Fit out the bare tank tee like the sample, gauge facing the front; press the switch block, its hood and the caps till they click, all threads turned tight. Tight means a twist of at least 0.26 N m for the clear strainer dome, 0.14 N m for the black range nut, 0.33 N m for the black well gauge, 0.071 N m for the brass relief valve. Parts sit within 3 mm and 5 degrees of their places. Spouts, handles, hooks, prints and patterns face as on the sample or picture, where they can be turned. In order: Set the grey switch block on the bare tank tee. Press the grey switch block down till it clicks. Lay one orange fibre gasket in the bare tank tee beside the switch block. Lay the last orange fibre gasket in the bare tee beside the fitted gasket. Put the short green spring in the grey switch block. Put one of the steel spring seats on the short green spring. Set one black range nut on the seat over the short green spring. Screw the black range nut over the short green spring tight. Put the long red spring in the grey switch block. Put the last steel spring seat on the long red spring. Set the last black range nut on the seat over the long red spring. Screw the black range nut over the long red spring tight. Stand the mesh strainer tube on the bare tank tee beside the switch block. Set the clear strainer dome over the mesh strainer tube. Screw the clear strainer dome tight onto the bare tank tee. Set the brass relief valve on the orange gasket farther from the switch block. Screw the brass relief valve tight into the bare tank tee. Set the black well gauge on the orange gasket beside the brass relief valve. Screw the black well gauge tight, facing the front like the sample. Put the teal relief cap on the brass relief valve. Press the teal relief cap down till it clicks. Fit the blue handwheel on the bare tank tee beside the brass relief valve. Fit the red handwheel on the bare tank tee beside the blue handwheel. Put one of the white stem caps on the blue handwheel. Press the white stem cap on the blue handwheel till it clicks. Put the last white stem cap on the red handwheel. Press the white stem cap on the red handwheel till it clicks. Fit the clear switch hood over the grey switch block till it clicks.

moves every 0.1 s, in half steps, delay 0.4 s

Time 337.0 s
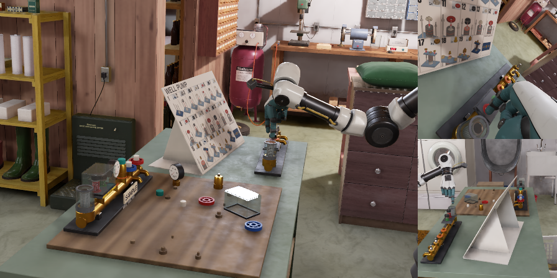C516 R556615665499600499490501599032t514514624i515578625m507543568r490542559l478541554e632599627

R476502441500460500500
R475500443500462500500r500499502l501500501
R474500445502462501500
R474500445502464501500
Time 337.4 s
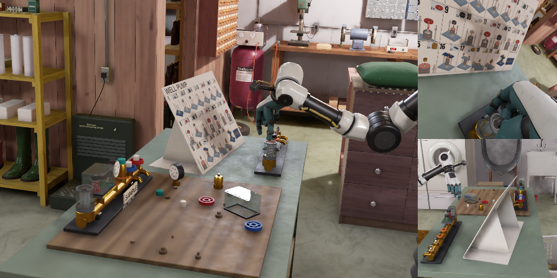C516 R550614654500600499463500593031t515515624i515578625m507543574r490541564l478540558e632601621

R479500453500470500500
R486500464499476502500
R493502480499486502500
hold
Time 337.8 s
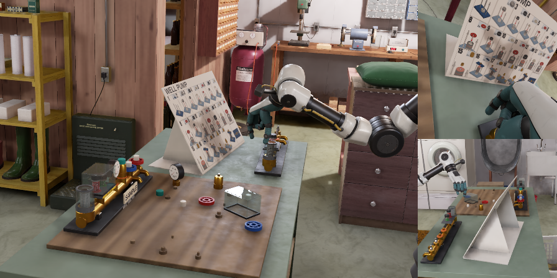C516 R545614643500600500439500580030t515515624i515578625m507543574r490540566l479540559e631603614

hold
R503500499
hold
B501496505
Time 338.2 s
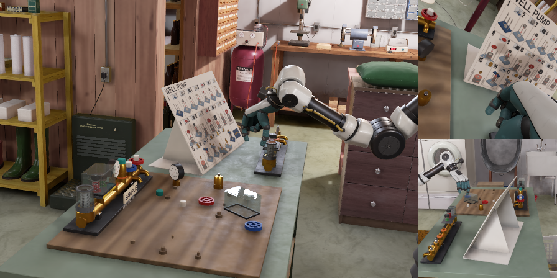C516 R542614637500600500429500570030t515515624i515578625m507543574r490540566l479540559e631603611

B505486519
B511474537
B516464550
B517460555
B516463551
